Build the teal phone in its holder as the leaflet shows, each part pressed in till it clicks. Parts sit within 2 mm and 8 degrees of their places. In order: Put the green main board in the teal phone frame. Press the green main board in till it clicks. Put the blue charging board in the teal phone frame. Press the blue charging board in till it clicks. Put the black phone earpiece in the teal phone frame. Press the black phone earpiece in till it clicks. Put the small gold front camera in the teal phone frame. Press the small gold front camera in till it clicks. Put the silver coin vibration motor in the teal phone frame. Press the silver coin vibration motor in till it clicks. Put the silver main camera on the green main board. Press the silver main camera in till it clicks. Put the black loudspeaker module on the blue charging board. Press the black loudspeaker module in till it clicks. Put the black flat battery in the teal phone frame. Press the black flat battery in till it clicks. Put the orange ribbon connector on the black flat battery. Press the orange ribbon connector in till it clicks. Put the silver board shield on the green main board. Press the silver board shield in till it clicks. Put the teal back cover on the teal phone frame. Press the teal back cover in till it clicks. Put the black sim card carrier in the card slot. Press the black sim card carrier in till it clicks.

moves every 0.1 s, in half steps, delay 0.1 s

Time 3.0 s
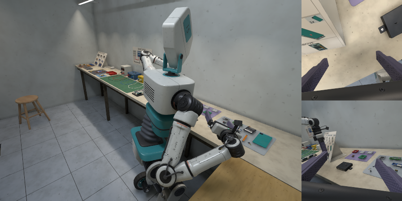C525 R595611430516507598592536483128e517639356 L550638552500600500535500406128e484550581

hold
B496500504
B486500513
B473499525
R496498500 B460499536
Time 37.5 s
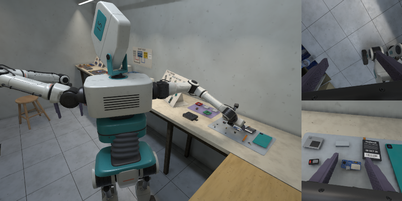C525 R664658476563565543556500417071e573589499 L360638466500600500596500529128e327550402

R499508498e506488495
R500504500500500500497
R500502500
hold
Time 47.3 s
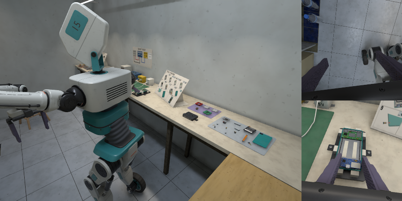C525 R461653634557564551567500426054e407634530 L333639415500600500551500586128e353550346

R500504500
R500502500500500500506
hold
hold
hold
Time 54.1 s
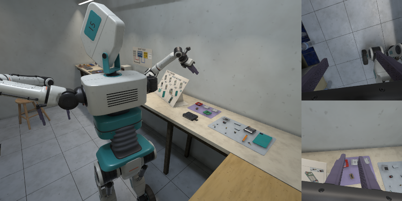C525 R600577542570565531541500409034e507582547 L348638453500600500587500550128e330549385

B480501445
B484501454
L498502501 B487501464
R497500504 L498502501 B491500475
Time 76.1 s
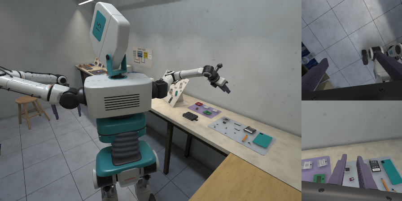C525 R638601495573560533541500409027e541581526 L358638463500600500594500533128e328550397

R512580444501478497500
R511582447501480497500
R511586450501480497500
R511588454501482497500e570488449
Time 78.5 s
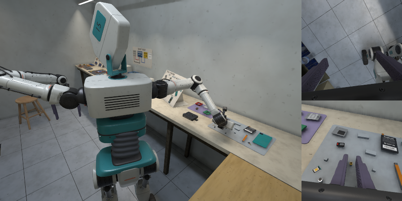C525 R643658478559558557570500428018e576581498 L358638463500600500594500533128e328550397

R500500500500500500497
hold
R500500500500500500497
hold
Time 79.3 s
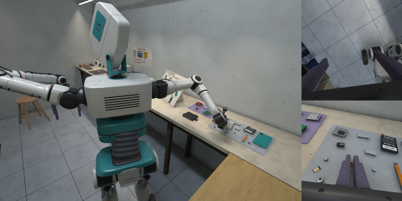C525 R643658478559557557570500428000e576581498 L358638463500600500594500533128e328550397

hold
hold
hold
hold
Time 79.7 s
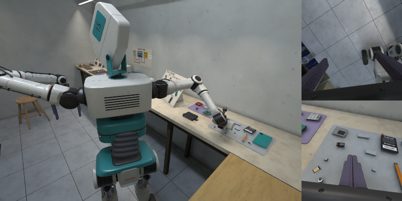C525 R643658478559557557570500428000e576581498 L358638463500600500594500533128e328550397

R500498500500500500518
hold
R500498500
hold
hold
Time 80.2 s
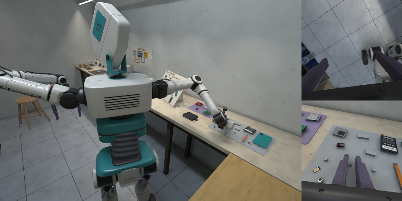C525 R643658478559557557570500428018e576581498 L358638463500600500594500533128e328550397

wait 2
R500488500500500500540
R496474497500500500540
R479468481496500504531
R461466463492500506500
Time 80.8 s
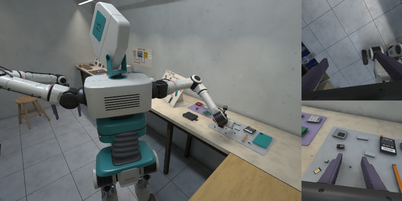C525 R642654477558558557569500428058e574581500 L358638463500600500594500533128e328550397

R457460459492500506500
R463460463495500507500
R478474480
R493492495
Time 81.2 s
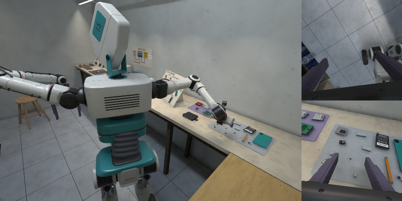C525 R634646469556564553569500428071e573581501 L358638463500600500594500533128e328550397

hold
hold
R500500500
R500500500498500501500
hold
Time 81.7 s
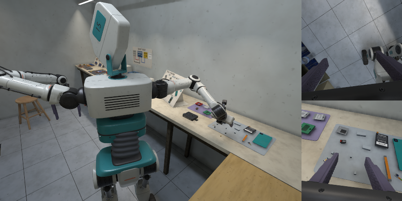C525 R634646469555564553569500428071e573581501 L358638463500600500594500533128e328550397

hold
hold
R478514469500510500486
R454528440502520499500
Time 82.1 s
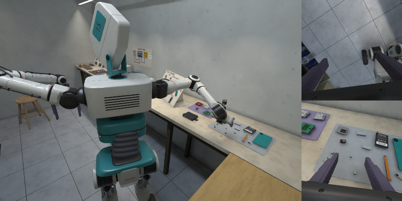C525 R633646468556565552569500427071e574581501 L358638463500600500594500533128e328550397

R446532433502522499500
R451530438500522500500
R471518461
R489506488
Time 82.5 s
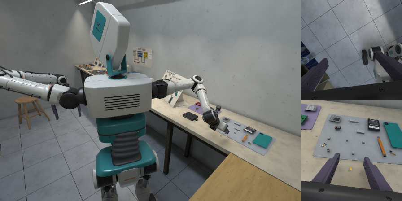C525 R622652454564564543556500417057e578581494 L358638463500600500594500533128e328550397

hold
hold
hold
R502500499500502500500
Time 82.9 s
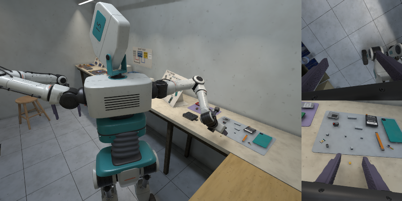C525 R621653454564564543556500417057e578581494 L358638463500600500594500533128e328550397

hold
hold
R501504502503496496462
R502506504505492493500
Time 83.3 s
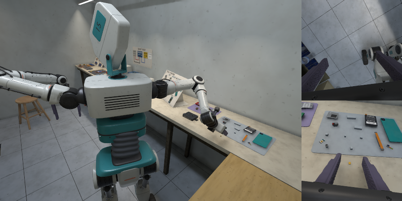C525 R622653454564563544556500417057e579581493 L358638463500600500594500533128e328550397

R502510504511488490500
R504512503515484486500
R504512504516482483500
R503512505515482481500
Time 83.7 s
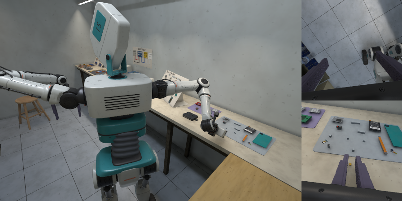C525 R622655455565551557565502424019e585581480 L358638463500600500594500533128e328550397

R503512505514482484500
R504512503514484484500
R503510501512488487500
R501506502507492492500
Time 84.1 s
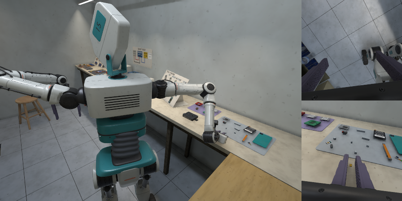C525 R623658455563536569574500433019e589584465 L358638463500600500594500533128e328550397

hold
hold
hold
hold
R502508499500500500497
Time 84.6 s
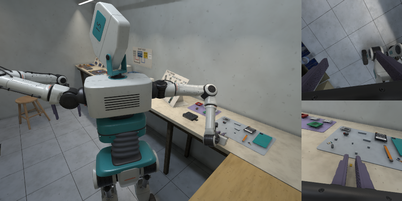C525 R623658456562534570575500434019e589584463 L358638463500600500594500533128e328550397

R503514501500502500500
R503514501
R501512502
R500508500
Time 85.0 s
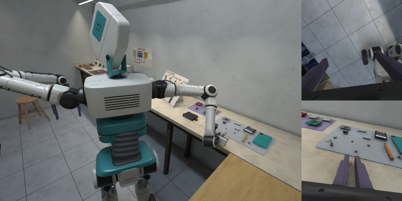C525 R624661456563534570574500433016e589585462 L358638463500600500594500533128e328550397

R500504500
hold
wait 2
R503502501498500501497
hold
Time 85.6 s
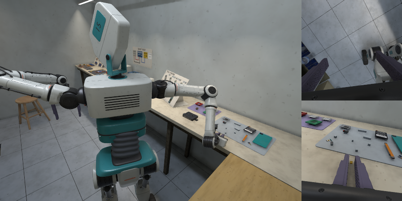C525 R624661456563534570574500433016e589585462 L358638463500600500594500533128e328550397

hold
hold
R503502501500500500497
hold
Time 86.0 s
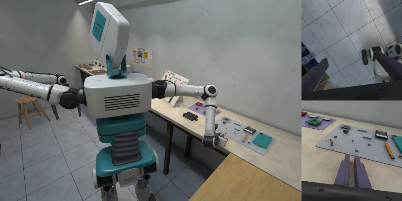C525 R624661456563534570574500433010e589585462 L358638463500600500594500533128e328550397

R501502502500500500497
hold
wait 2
R501496502
R501492502498500501500
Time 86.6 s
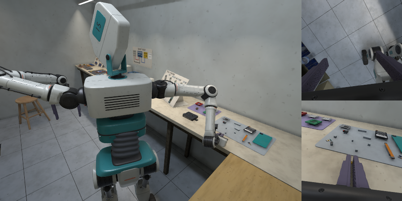C525 R624661456563534570574500433006e589585462 L358638463500600500594500533128e328550397

R502488499489500510500
R502486499479500520500
R501490502473500522500
R502496504473500522500
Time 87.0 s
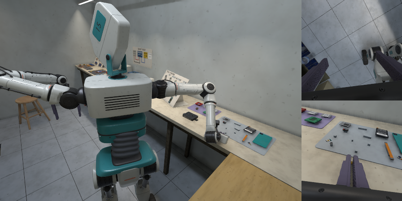C525 R624659456558548565575500433006e586582475 L358638463500600500594500533128e328550397

R504500503475500522500
R501502502475500522500
R501502502473500522500
R501502502473500522500e467510559
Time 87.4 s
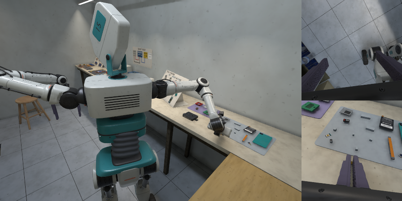C525 R624659457548570553575500433006e581581490 L358638463500600500594500533128e328550397

R504504503475500522500
R502504504476502523500
R501504502474502524500
R501504502473500522500
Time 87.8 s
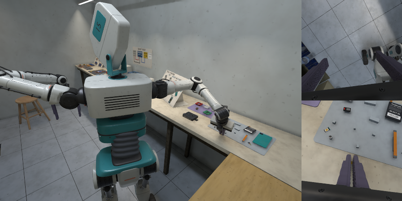C525 R625659457533586538574500433006e574584500 L358638463500600500594500533128e328550397

R501504502473500522500
R500504500473500522500
R500504500473500522500
R501504502476500523500
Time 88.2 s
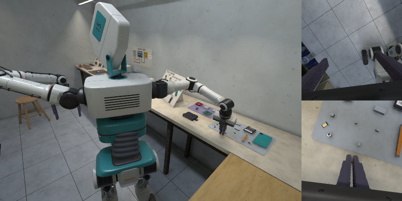C525 R625660457517597518574500433006e569586506 L358638463500600500594500533128e328550397

R500504500476500523500
R500504500473500522500
R500504500473500522500
R500504500475500522500
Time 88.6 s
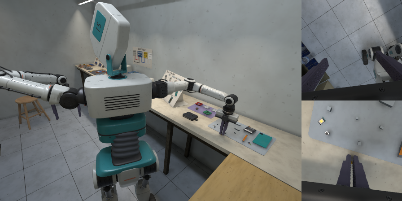C525 R625661457499600498574500433006e568589506 L358638463500600500594500533128e328550397

R499502498481500516500
R499502498488500511500
R500506500
R500510500
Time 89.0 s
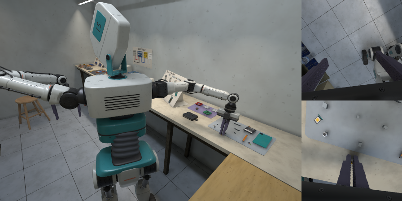C525 R625662457487598485574500433006e569590505 L358638463500600500594500533128e328550397

R500508500
R500506500
R500506500
hold
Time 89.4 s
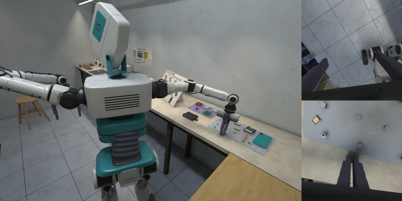C525 R625663457487598486574500433006e569590505 L358638463500600500594500533128e328550397

hold
R501502502500500500511
hold
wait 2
R498502501
